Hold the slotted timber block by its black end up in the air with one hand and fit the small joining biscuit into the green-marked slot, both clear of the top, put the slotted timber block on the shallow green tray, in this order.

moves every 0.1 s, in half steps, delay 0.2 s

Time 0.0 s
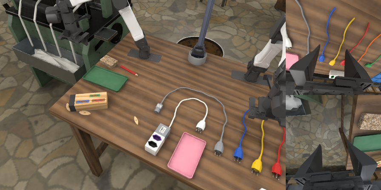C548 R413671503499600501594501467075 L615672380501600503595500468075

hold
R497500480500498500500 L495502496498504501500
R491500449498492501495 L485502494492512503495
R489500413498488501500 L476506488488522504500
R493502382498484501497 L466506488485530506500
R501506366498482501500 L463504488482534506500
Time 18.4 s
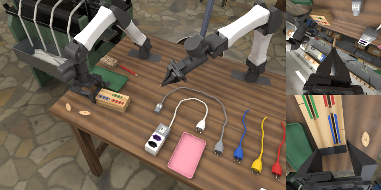C548 R444692424506600500466502406075 L518659405420555477549539422003

R500504500484500459500
R498504501487500467500
R497504500491500479500
hold
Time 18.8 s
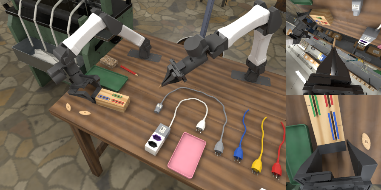C548 R444693424535593490466502406075 L518659405420555477549539422003

hold
R496516508502500499500 L499504496
R495528514502498499500
R495530514
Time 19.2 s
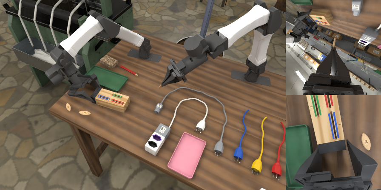C548 R444693424540591488466502406075 L518659405420555477549539422003

R500524510
hold
hold
R499512506
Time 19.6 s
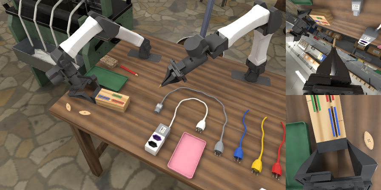C548 R443695425540591488467502406075 L518659405420555477549539422003

R499512506503498500460
R501512504503498500460
R499512506502500499460
hold
R501510502502498499460
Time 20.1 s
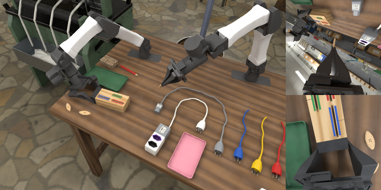C548 R443696425540591488467502406075 L518659405420555477549539422003

R502510503502498499490
R498510504502500499490
R501510502502498499490
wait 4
R498496501502500499500 L499502496510492500500
R498482501500500500500 L498500494521486501500
R499462498498502501500 L495496494532478503500
R502438496495504504500 L497494492540470503500
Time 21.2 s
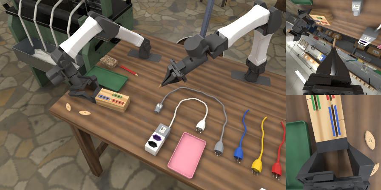C548 R443696425540591488467502406067 L518659405420555477550541424003

R506408485488506511500 L496492491546464505500
R514382472480508520500 L494492489552460506500
R528372454471510527500 L494490485552458506500
R545376441463510531500 L495488484552458506500
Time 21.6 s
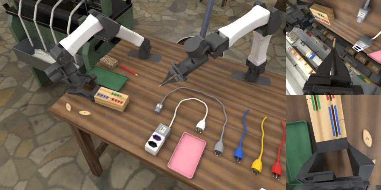C548 R442691425536593488466501406067 L517657404422558476560559446003

R558388431459510529500 L494486482553458507500
R564398429457510525500 L494486479553456507500
R571412431453510521500 L495486476552456506500
R579424432451510515500 L495486474552456506500
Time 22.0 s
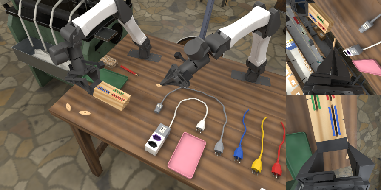C548 R447671414512594467463474411067 L516654402426563476566574488003

R586450432454510505500 L497486470550454507500
R588474431456508498500 L497492467548454506500
R585494440462506493500 L490510460541462504500
R581500451469506489500 L479530453532470503500
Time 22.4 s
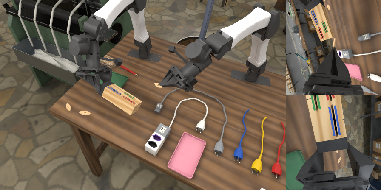C548 R460662403498584445462449423067 L515650397430567477559573533003

R573496460470504487500 L477544457521482501500
R560486467472502489500 L482544466
R538470474 L486528478
R519458478 L489510486500498503500
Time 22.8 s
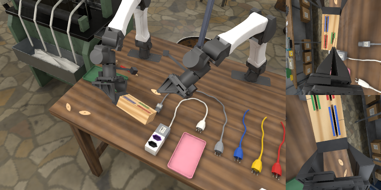C548 R475670395500576435455442432067 L513654390433571477548564560003

hold
hold
L493514490516498495500
L489528486530496490500
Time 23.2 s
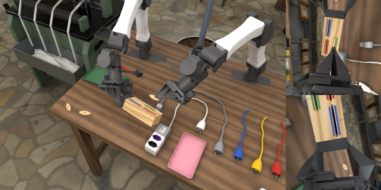C548 R480672394501575434453442434067 L511657388433571477547564561003

L487536482530496490500
L491538484522498493500
L489534486
L488528487504500499500
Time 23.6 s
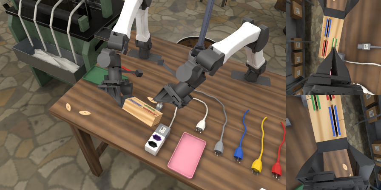C548 R480672394501575434453442433067 L510661386437576486549553569003

L490518490
hold
hold
hold
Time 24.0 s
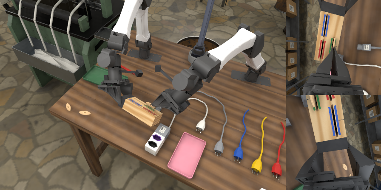C548 R480672394501575434453442433067 L508665385438578490550549571003

L501506494505500496500
L504508495508500494500
L502510493
L500514493
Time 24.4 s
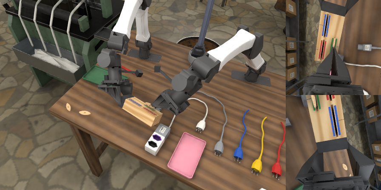C548 R480672394501575434453442433067 L508665384439579491551547572003

L497512492
hold
hold
L499502496498500504500
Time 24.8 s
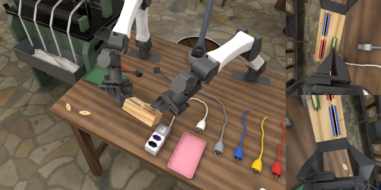C548 R480672394501575434453442434067 L508666384440580492551546573003

L499502496494500505500
L498516491
L498524487
L497522490
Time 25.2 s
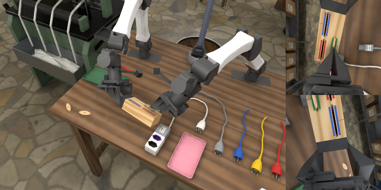C548 R479672394500575434453442434067 L507667383438578491550548572003

hold
L500522490502498499500
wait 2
L501512492497498502500
L501508492494500505500
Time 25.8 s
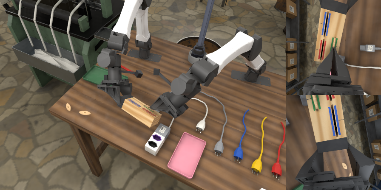C548 R479672394500575434453441434067 L507667383438578490550549571003

L499520488
L498530487500498500500
L500530487
L500530487
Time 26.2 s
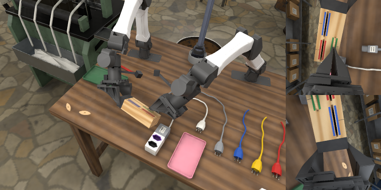C548 R478673394498575434453441434067 L506669382435576489549552570003

hold
hold
L503528488500498497513
hold
L502530489
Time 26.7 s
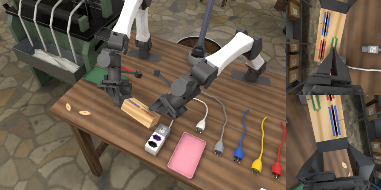C548 R478673394498575434453441434067 L506669382435575489549552570003

hold
L504518495
L509498506
L516484511502496496500
L520474513
R505452486482496493500 L522462513
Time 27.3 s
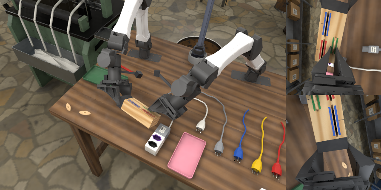C548 R478673394498575434453441434067 L505668383435575489549553569016

R489456498488494491500 L529450508
R472460516494492489500 L542446506497500502516
R451460532500494487500 L563446500
R438458544504494482500 L586456490500498500540
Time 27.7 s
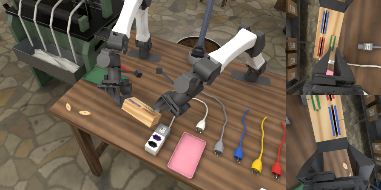C548 R478673396501576435453443433067 L510666384437577489549550571016

R432458556506492478500 L605470480500498497540
R431462568505494476500 L615488476501498492521
R431464575505496476500 L616506474502498483500
R432470579504498479500 L604516479503498480500
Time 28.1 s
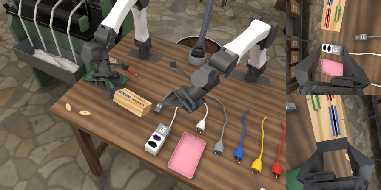C548 R467672408510583445450456425067 L523658382437576488548552571072

R429474579504500485500 L589516482503498480500
R432482579506500488500 L563510487502498486500
R435490580507498490500 L536502495
R441498585508498491500
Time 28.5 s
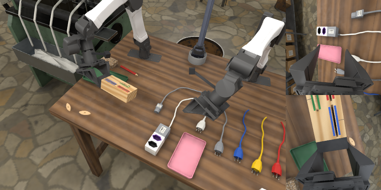C548 R452671426519587454446470421067 L543662377446584488553544572075

R447502593510496493500
R454504598511494492500
R459506599512492489500
R472512589512492483500
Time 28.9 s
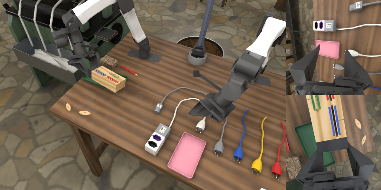C548 R440673445523591465447481417067 L547663376449585488554542573075

R485524569509492478500
R495530544506494478500
R506532518501496479500
R512520503499498483500
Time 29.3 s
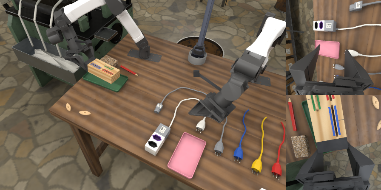C548 R432678463530593477452494412067 L547663376449585488554542573075

R512504496
hold
L504492502
hold
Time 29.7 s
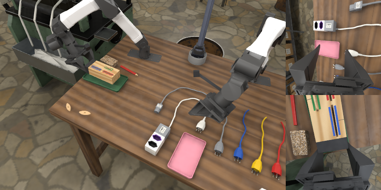C548 R432685466537591481455500411067 L547663376449585488554542573075

hold
R520504497498496487500
R527522499499492483500
R528530501501492484500
R527528499500494487500
R523520497
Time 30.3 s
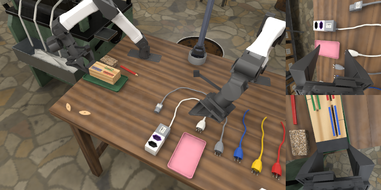C548 R433687466539590483457502410067 L547663376449585488554542573075

R520512497
R520506497
R520502497
hold
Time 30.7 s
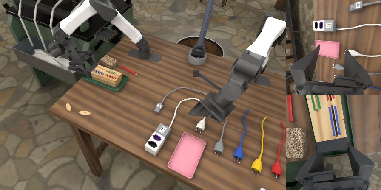C548 R433694467540590485459503409067 L547663376449585488554542573075

hold
R518496497497500490510
hold
hold
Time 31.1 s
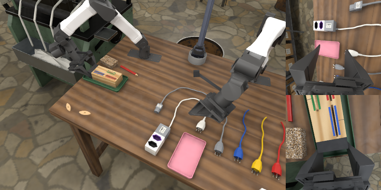C548 R434694467541590485460503409067 L547663376449585488554542573075

R513500498498500491500
R509490496498500494500
R504470495497500500500
R493446498496502505500
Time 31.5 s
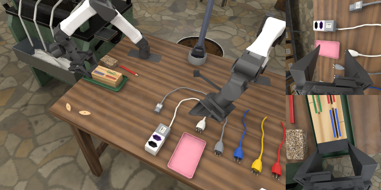C548 R435693467543589484459504409075 L547663376449585488554542573075

R483426501493504510500
R469408506489508521500
R454396515485514536500
R456408518486514538500
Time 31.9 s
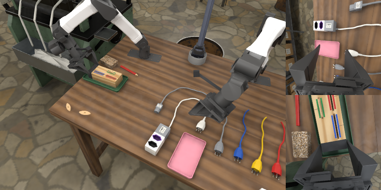C548 R435686467542589483458503409075 L547663376449585488554542573075

R474444512491510524500
R490478503
hold
hold
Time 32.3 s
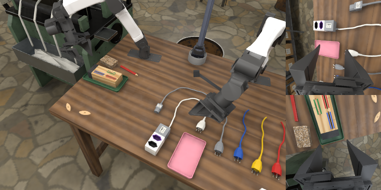C548 R428672470523594474453488413075 L547663376449585488554542573075

hold
hold
hold
hold
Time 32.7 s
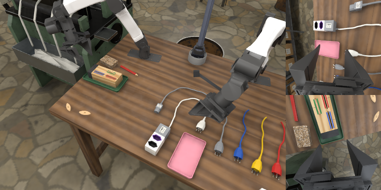C548 R428672470523594474452487413075 L547663376449585488554542573075

hold
hold
hold
hold
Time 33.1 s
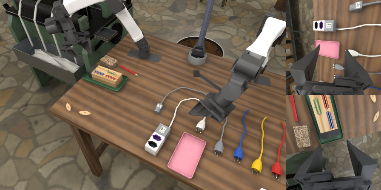C548 R428672470523594474452487413075 L547663376449585488554542573075

done
